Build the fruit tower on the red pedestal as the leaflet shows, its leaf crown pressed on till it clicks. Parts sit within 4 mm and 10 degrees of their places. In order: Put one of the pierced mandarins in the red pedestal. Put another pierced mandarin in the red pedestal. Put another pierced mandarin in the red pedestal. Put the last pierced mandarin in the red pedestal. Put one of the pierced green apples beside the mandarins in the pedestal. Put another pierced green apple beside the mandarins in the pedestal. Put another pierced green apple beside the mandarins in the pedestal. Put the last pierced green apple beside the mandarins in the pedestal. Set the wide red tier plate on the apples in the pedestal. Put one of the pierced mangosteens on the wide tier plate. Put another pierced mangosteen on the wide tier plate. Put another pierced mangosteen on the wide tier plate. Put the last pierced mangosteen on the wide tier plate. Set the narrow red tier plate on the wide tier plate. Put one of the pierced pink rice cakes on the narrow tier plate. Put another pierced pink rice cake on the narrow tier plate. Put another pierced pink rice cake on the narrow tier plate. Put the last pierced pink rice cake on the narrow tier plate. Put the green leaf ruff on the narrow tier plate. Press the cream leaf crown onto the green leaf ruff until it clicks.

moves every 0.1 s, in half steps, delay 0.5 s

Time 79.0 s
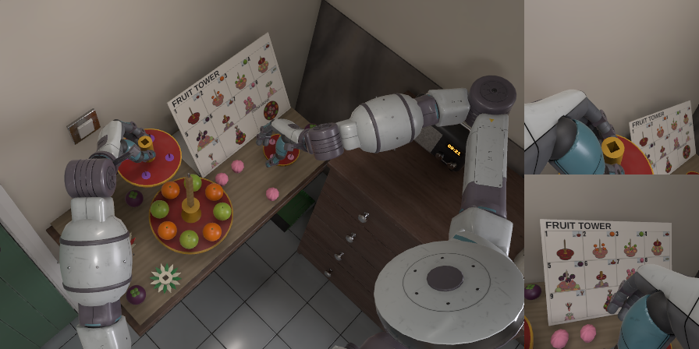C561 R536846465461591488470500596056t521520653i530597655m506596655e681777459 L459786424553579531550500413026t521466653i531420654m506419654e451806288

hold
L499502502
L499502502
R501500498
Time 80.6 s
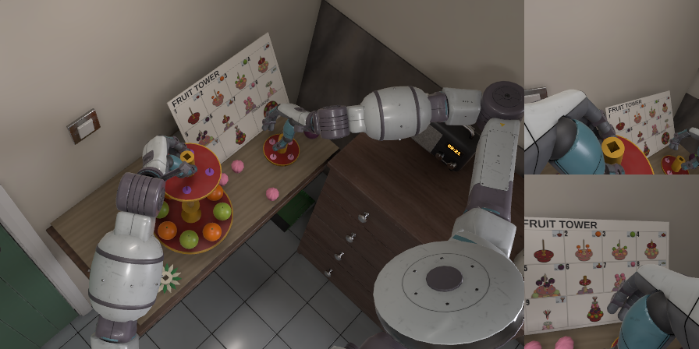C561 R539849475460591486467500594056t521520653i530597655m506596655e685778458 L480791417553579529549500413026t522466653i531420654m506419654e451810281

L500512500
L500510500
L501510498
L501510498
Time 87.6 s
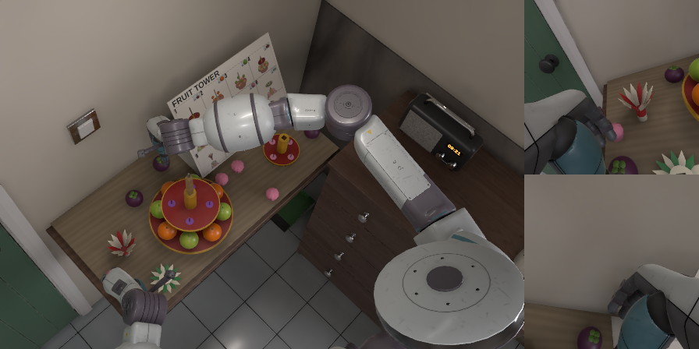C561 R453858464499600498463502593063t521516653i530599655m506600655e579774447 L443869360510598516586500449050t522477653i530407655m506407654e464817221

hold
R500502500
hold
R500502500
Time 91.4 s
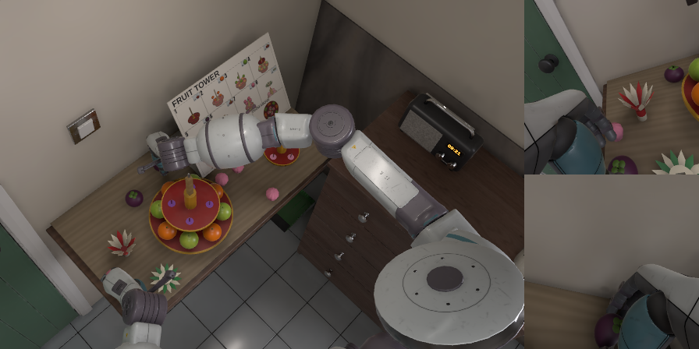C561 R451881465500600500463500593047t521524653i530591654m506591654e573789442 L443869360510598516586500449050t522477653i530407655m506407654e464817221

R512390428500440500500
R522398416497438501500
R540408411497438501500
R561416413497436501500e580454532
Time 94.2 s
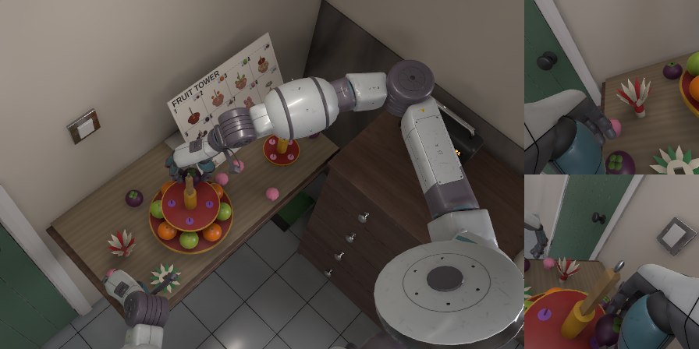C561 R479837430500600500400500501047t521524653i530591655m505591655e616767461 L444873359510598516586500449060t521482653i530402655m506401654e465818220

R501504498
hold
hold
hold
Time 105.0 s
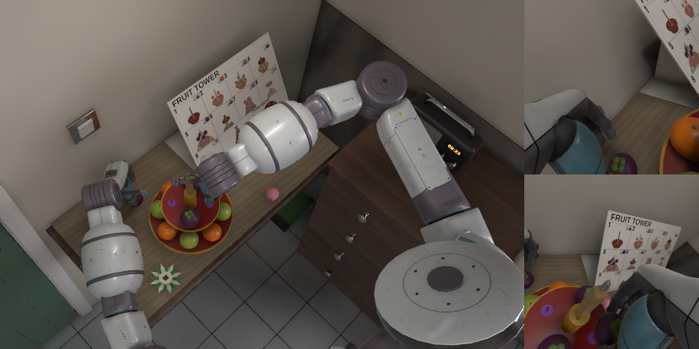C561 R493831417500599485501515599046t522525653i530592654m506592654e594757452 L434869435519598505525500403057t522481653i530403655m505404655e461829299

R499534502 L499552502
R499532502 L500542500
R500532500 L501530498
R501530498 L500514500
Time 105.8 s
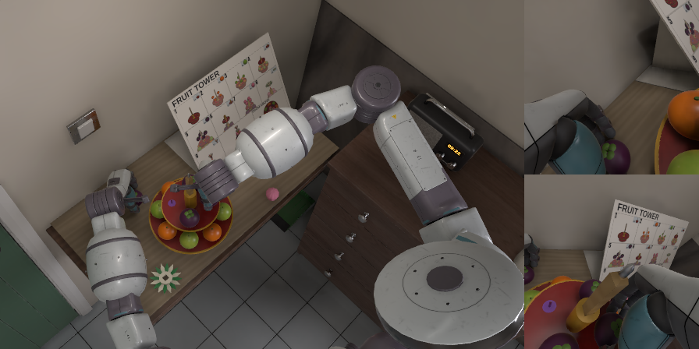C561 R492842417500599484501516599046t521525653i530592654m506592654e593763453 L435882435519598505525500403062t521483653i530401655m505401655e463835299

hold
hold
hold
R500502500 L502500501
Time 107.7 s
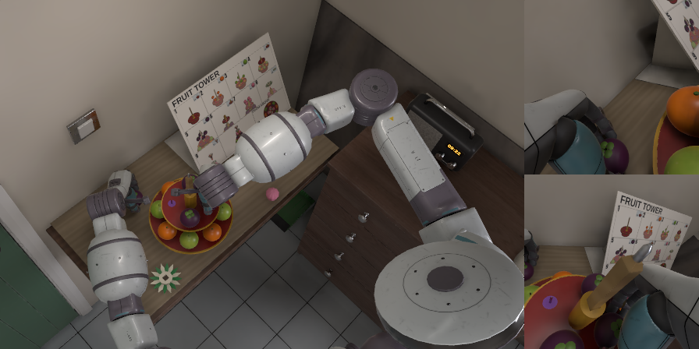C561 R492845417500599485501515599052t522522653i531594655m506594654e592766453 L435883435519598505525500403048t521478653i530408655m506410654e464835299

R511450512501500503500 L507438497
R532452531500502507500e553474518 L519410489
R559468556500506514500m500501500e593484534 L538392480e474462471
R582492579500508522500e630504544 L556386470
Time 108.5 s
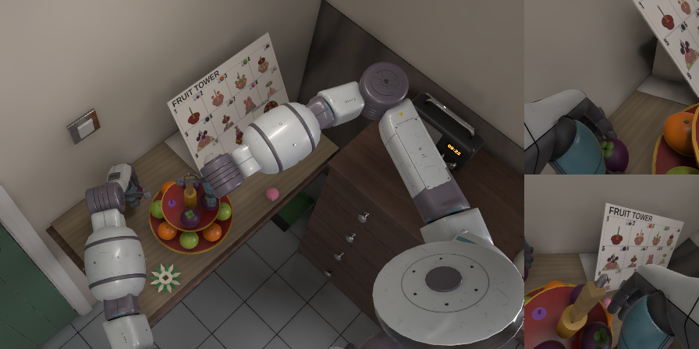C561 R498836423494599485502515599057t522519653i530597655m506596654e603760456 L439866433518598505525500403046t522476653i530409655m505410654e460830296

R593536591502510526500e657540499 L564428461
R592536593504510527500e655542488 L551454471
R593540591504512527500e650546478 L533478483
R590542592504512527500e641540469
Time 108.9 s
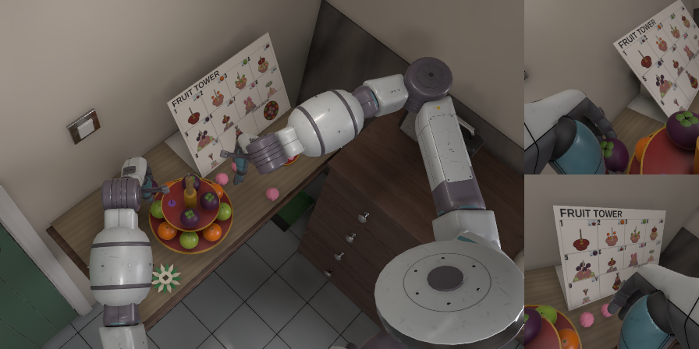C561 R517839444475596487506515599057t522519653i530597655m506597654e637767464 L454843424518598506525501403046t522476653i530409655m505410654e456823287

R587544590504510527500 L501500498
R585546586505510525500
R572542572506510523500
R551536553505508518500 L500498500
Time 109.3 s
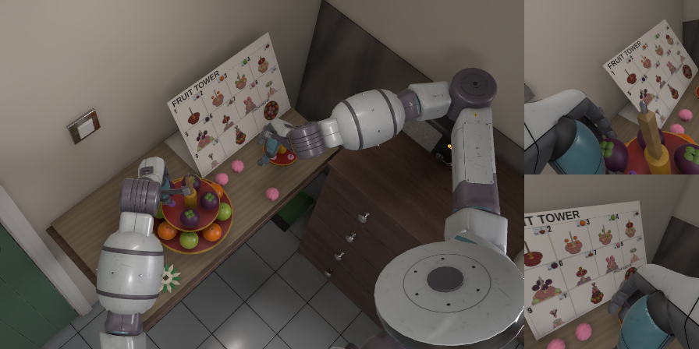C561 R536847464457590491511515598057t522519653i530597655m506597654e669776462 L465832418518598506525501403046t522476653i530409655m505410654e454820283

R529528532502506511500
R510514514
hold
hold
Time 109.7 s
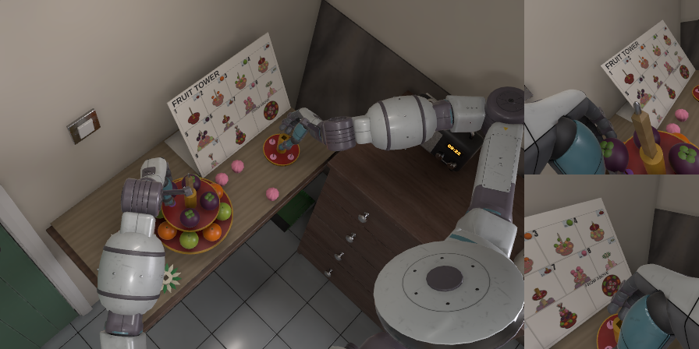C561 R552855482441581497515514598057t522519653i530597655m506597654e694783454 L465832418519598505525500403046t522476653i530409655m505410654e454820283

hold
R491520503t500503500i500496500m500497500 L507516500
R481542507i500498500m500499500e471506514 L512534501
R479556505t500508500i500495500m500498500e466512515 L509544501
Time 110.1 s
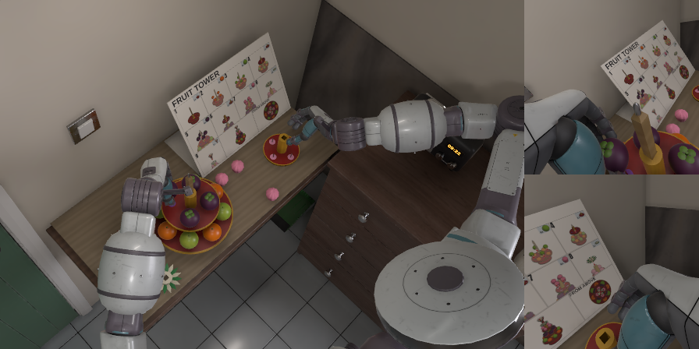C561 R556859486437578499516514598057t522519653i530597655m506597654e698785452 L465832418519598505525500403046t522476653i530409655m505410654e454820283

R482552505t500501500i500499500m500498500e472512513 L502538501
R487546501t500504500i500496500 L500536500
R493530500t500498500i500501500 L501532498
R496514499 L501530498
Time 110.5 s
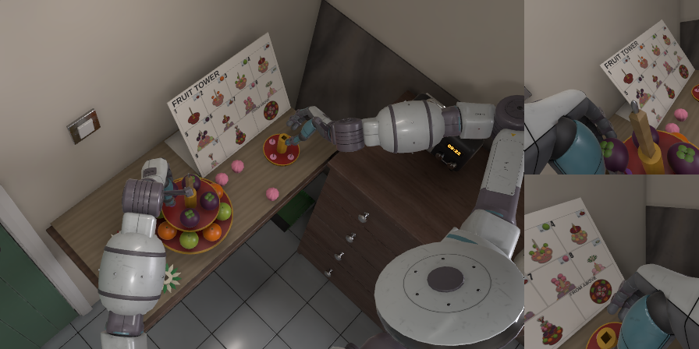C561 R554863487437578499516514598053t522521653i530594655m506595654e695786453 L467835418519598505525500403046t522476653i530409655m505410654e455822283

L501528498
L500516500
L500506500
hold
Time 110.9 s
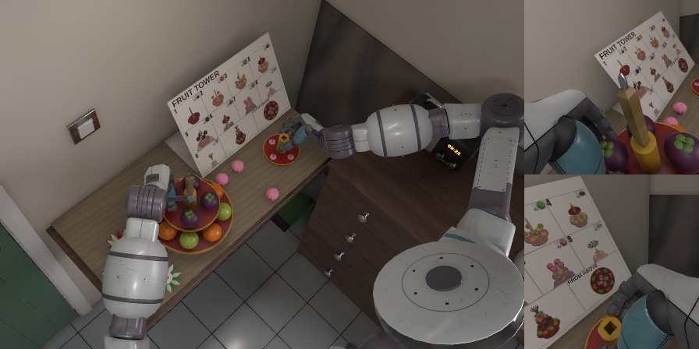C561 R551872487437578499516514598047t522525653i530591655m506594654e690788456 L467843418519598505525500403046t522476653i530409655m505410654e456825281

hold
Rt500503500i500496500m500497500 Lt500491499i500506499m500503499
Rt500506500i500493500m500494500 Lt501500500i500501500m500501500
Rt500509500i500490500m500491500 Lt500501500i500499500m500499500
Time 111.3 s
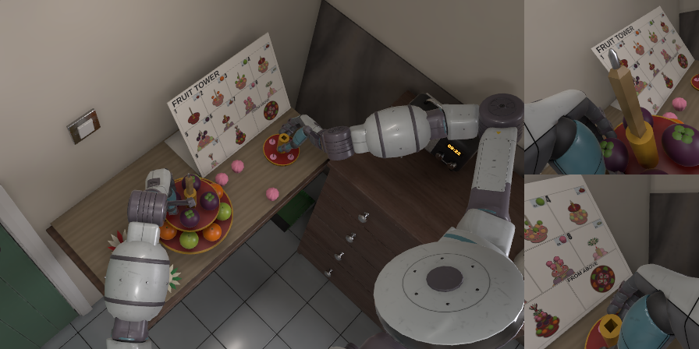C561 R550873487437578499516514598050t522523653i530593655m506594654e689789456 L467847418519598505525500403046t522476653i530409655m505410654e456827280

Rt500510500i500490500m500490500
Rt500509500i500494500m500490500 Li500499500m500498500
Rt500497500i500494500m500501500 Lt500501500i500499500
Rt500506498i500495498m500498498 Lt500504500i500495500m500495500
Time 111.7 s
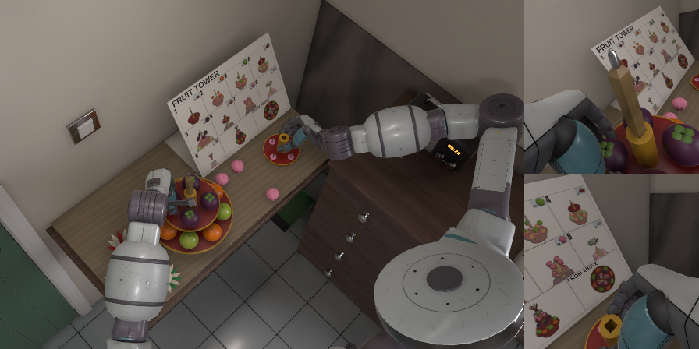C561 R550873487437578500516514598044t522526653i530589655m506590654e689789456 L467847418519598505525500403048t522478653i530409655m505410654e456827280

Rt501517495i500490496m500494497 Lt500504500m500495500
Rt502522494i500489496m500493498 Lt500502500i500497500
Rt501516496i500492498m500495499 Lt500499500
R502490501t501516497i500491498m501494499 L500488500
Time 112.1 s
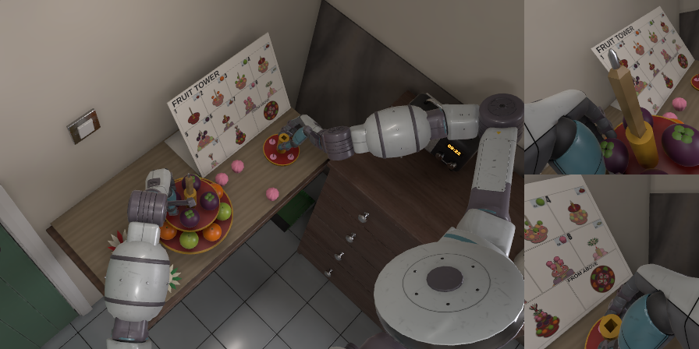C561 R551873487437578500516514598030t522531654i530580655m506584655e689789456 L467847418519598505525500403051t522479653i530407655m505408655e456827280

R502472501 L500466500i500501500
R494446494 L488452497499498502500e489470505
R484420484 L463454490498492503500
R470402470t502518495i499488496m500492497 L433470474499484504500
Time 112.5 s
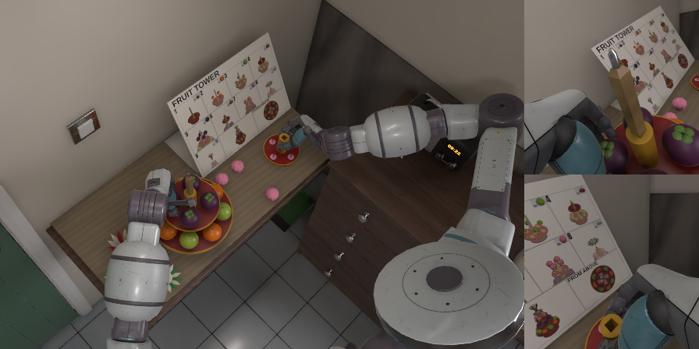C561 R550873487437578500516514598027t522533652i530578654m505583654e689789456 L467847418519598505525500403058t522482653i530403655m505403655e456827280

R456394458500500500500t502520494i499487496m500491497e476470510 L406488456498476506500
R447394450t502523493i499485495e466464515 L395504437497472508500
R442394447t502522493e452462518 L400514426497470508500
R441400444e439462519 L413528415496470509500
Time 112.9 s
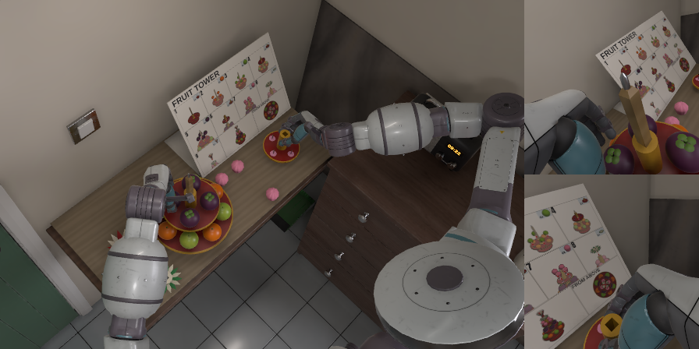C561 R549863486437578500516514598027t522534653i530579654m506584655e691786455 L464839417517598505527500404057t522481653i530403655m505403655e455822281

R441400441e434460519 L424534408494470508500
R437404439500502500500e425458519 L438550406494470508500
R434406437e414456517 L451560404494472508500
R431412434e409450514 L465578412493472507500
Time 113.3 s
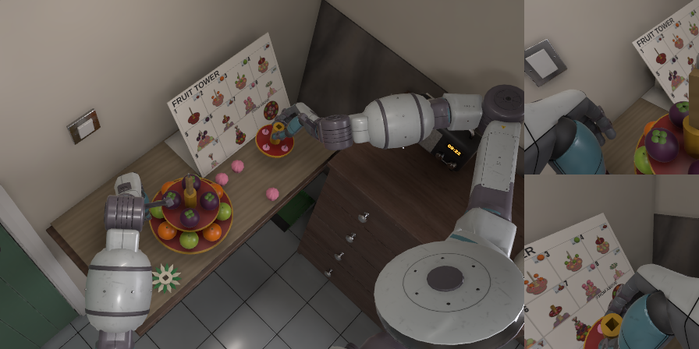C561 R539840476437577500517514598026t522534653i530579654m505583655e684779458 L443839405512599506545500411057t522481653i530404655m505403655e453819269

R429412433 L477588429493470507500
R428414432499500497500 L488586453494474506500
R428420432 L497576476495480504500
R424424430500502500500e394444494 L498548492495486504500
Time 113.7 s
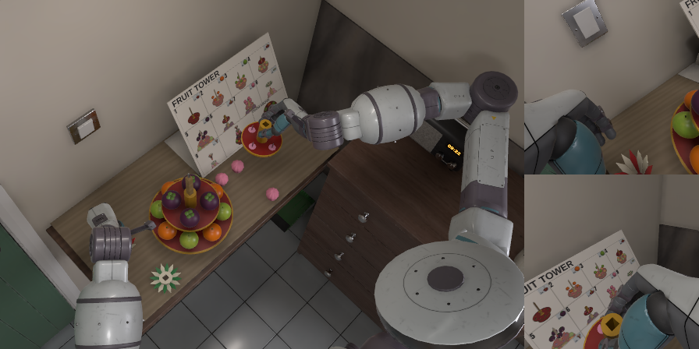C561 R527820463436577501518514597026t522535652i530579654m505583655e669771462 L429849385505600504563500423057t522481653i530404655m505403655e455819250

R422430426e389444486 L501524498
R420434422e388448480
R418438418m501490496e385450474
R418456418e386458469
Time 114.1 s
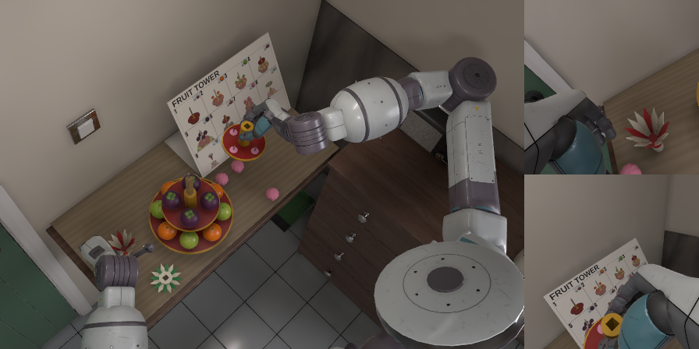C561 R512802449437578501519514597026t522535652i530579654m505583655e649760463 L425866374501600501577500436057t522481653i530404655m505403655e458822242

R418470421500500500500
R431492434
R455518455500502500500
R477524477
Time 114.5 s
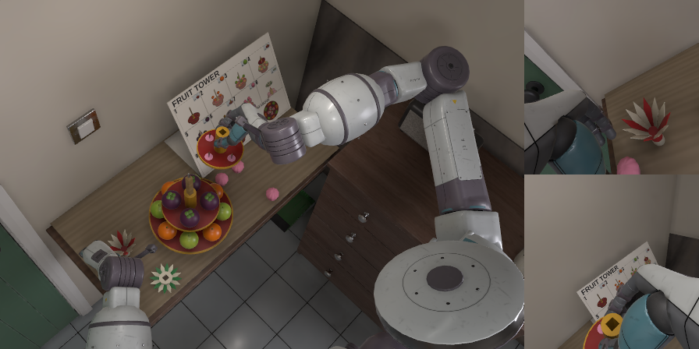C561 R495788432437577502519514597026t522535652i530579654m506583654e625748459 L426869374500600499579500438057t522481653i530404655m505403655e459824243

R493514493
hold
hold
hold
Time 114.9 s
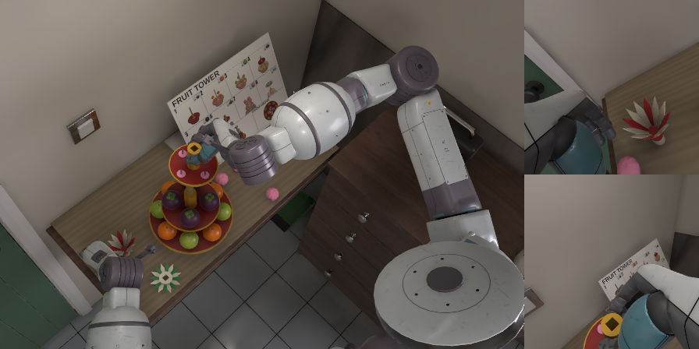C561 R481786418437578502520514597026t522534652i530579654m506583654e605745453 L425869373500600499579500438057t522481653i530404655m505403655e459824243

hold
hold
L500502500
R500498500
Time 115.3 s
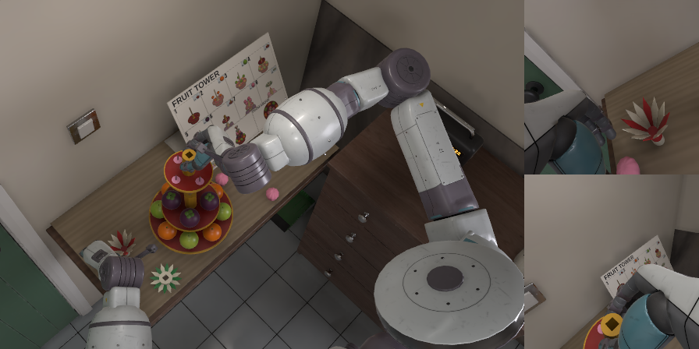C561 R480788417437577502520514597026t522534652i530579654m506583654e604745453 L426868374500600499579500438057t522481653i530404655m505403655e459824243

hold
hold
hold
R498502499502500497500
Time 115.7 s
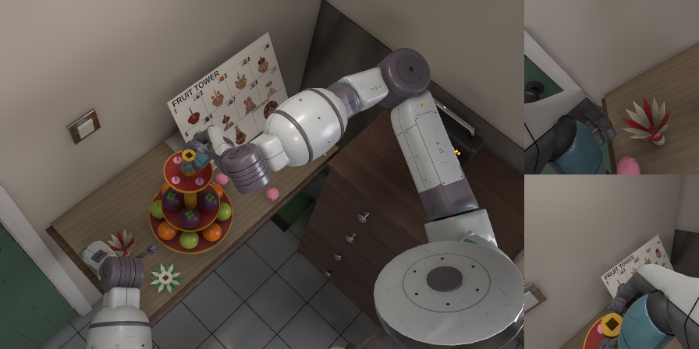C561 R480788417437577502520514597026t522534652i530579654m506583654e604745453 L425869374500600499579500438057t522481653i530404655m505403655e459824242

R496504499504500493500
R493506500504500493500
R494508501503500495500
R497510501502498497500
R500510500
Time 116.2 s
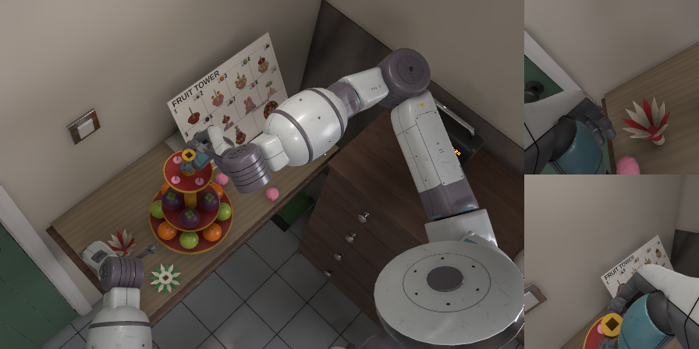C561 R480788417437578502520513597026t522534652i530579654m506583654e603745452 L426869374500600499579500438057t522481653i530404655m505403655e459824242

R500512500501500498500
R500512500
R498512499
R500512500
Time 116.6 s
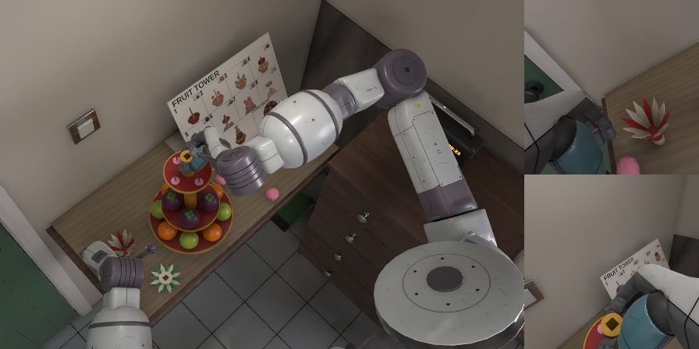C561 R479790417441580504520510597026t522534652i530579654m506583654e601745451 L425869373500600499579500438057t522481653i530404655m505403655e459824242

R501512498
R503512499
R500512500
R500512500
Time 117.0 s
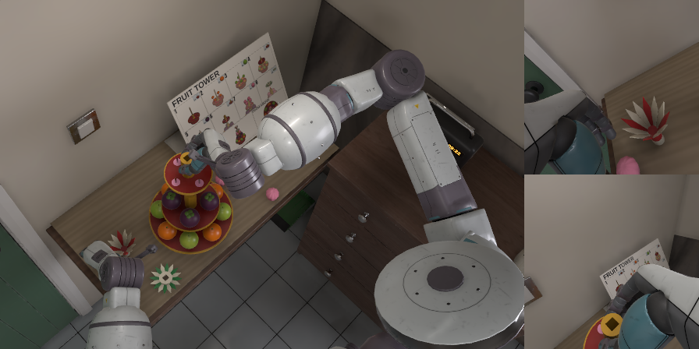C561 R478792417441581505520509598026t522534652i530579654m506583654e600746451 L426869374500600499579500438057t522481653i530404655m505403655e459824243

R500510500
R500510500
R500510500
R500512500
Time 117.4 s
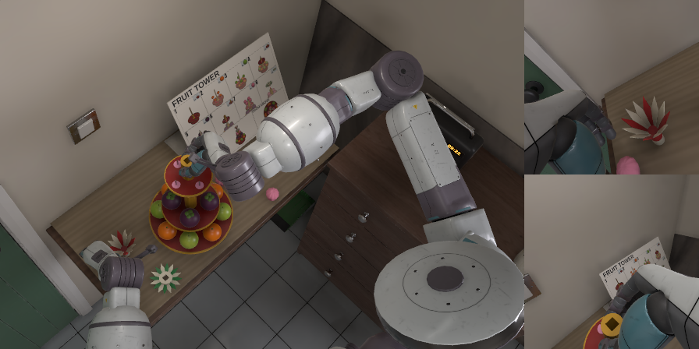C561 R479795417441581505520509598026t522534652i530579654m506583654e600747452 L426869374500600499579500438057t522481653i530404655m505403655e459824242

R500512500
R500512500
R500508500
R502504501
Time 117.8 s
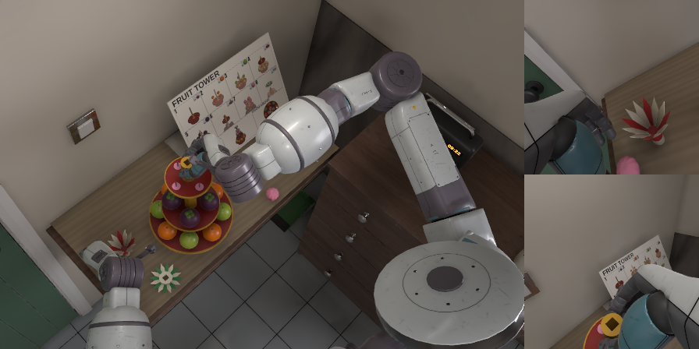C561 R479797417441581505520509598026t522534652i530579654m506583654e599748452 L426869374500600499579500438057t522481653i530404655m505403655e459824242

hold
hold
R500500500
R500506500e498498499
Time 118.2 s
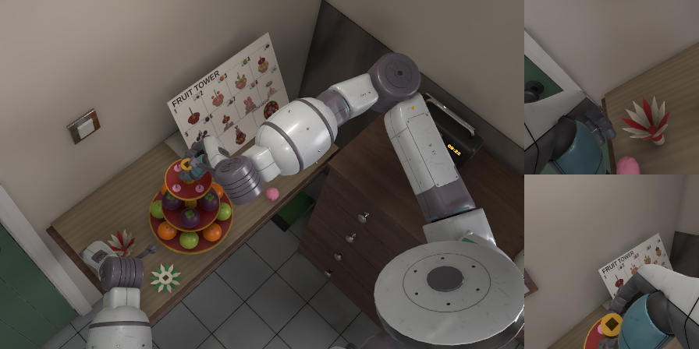C561 R478800417441581505520509597026t522534652i530579654m506583654e599750452 L426869374500600499579500438057t522481653i530404655m505403655e459824242

R500520500e497504501 Le498494496
R500536500e496514502
R500542500 L497492501502500501500
R500556500
R500556500
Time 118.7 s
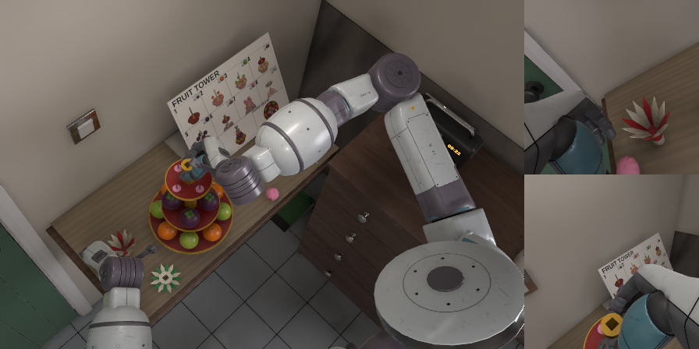C561 R479800417441581505520509597026t522534652i530579654m506583654e599750452 L426869374500600499579500438057t522481653i530404655m505403655e459824243

R500548500
R500542500
R500528500
R502516501
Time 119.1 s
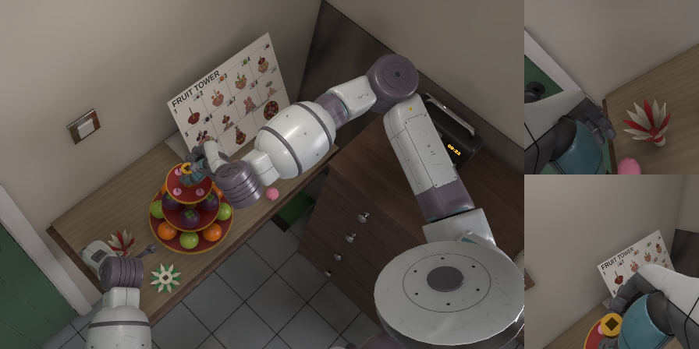C561 R479808417441581505520509597026t522534652i530579654m506583654e598754453 L426869373500600500579500438057t522481653i530404655m505403655e459823242

hold
R499504502
Rt500522494
L500510500t500497500i500503500m501503500
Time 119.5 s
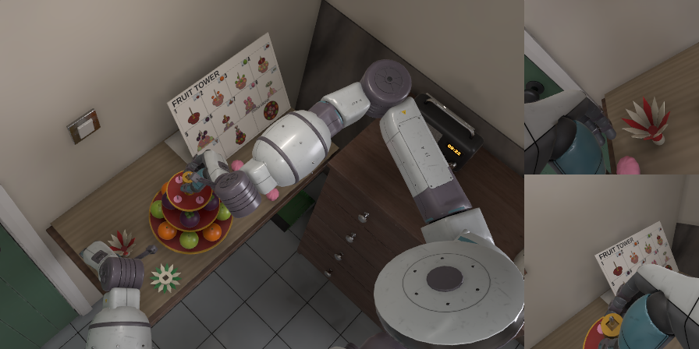C561 R479817417441581505520509598026t522534652i530579654m506583654e597759454 L426869373500600500579500438057t522481653i530404655m505403655e458823242

L504528498t500495499i500504499m501502499
L507546497t500499500i500502500m500501500
L506554499t500498500i500502500m500501500
L501550498t500491499i500507499m500504499
